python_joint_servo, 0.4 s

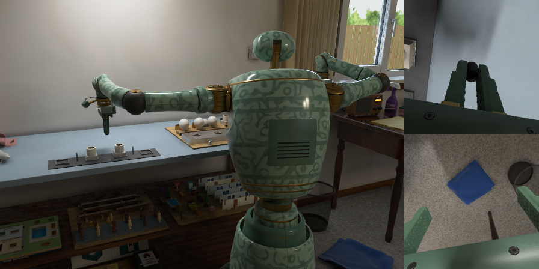R joints 126 73 -90 113 -126 133 -107, 455 -369 176, 0 0 -100, 99 17 0, 110. L joints 107 105 -84 79 129 -118 -59, 317 698 89, 1 -1 -100, 96 28 1, 14. Torso joints 187. Base. Camera -1247 481 522, 95 -13 -28, -13 -99 1
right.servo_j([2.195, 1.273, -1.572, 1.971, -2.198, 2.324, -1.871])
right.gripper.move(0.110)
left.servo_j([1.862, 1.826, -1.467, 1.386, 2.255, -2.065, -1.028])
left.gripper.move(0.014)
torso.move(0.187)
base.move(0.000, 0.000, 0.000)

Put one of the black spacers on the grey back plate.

right.servo_j([2.192, 1.272, -1.572, 1.971, -2.198, 2.322, -1.869])
left.servo_j([1.821, 1.920, -1.443, 1.146, 2.234, -2.049, -0.995])
left.gripper.move(0.000)
